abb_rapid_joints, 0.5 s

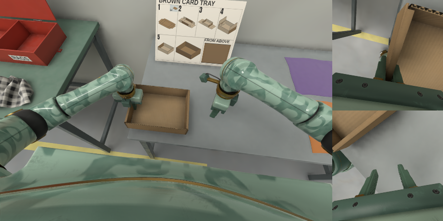R joints 49 35 -64 108 96 -121 31, 402 -156 888, -2 -1 -100, 95 -30 -2, 48. L joints 35 34 -54 99 80 -113 86, 410 199 816, 0 2 -100, 1 -100 -2, 9. Torso joints 384. Base. Head 7 63. Camera 113 8 1401, 45 5 -89, 12 -99 0
T_ROB_R: MoveAbsJ [49.2,34.8,-64.0,107.7,96.4,-120.9,31.1], vmax, fine, tool0;
T_ROB_R: g_MoveTo 48.4;
T_ROB_L: MoveAbsJ [35.3,34.1,-53.9,99.1,79.6,-112.6,86.2], vmax, fine, tool0;
T_ROB_L: g_MoveTo 9.3;
Set_torso [384.3];
Set_base [0.0,0.0,0.0];
Set_head [6.9,63.0];

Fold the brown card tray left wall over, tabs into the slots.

T_ROB_R: MoveAbsJ [48.5,36.3,-62.9,107.5,96.1,-119.9,25.3], vmax, fine, tool0;
T_ROB_L: MoveAbsJ [35.9,33.6,-53.8,97.9,79.8,-112.5,85.3], vmax, fine, tool0;
T_ROB_L: g_MoveTo 6.5;
Set_base [0.0,0.1,0.0];
